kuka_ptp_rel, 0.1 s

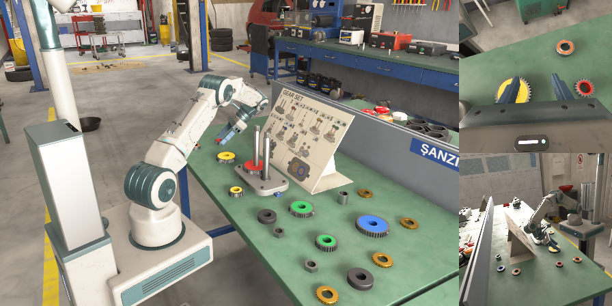R joints -19 55 3 61 31 95 43, 545 307 72, -62 34 -71, 47 88 0, 59. Torso joints 468. Base. Camera -276 -767 644, 56 70 -43, 77 -63 -2

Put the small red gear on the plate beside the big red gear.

PTP_REL {A1 -0.53, A2 0.87, A3 -0.01, A4 -1.41, A5 2.08, A6 -1.96, A7 3.66}
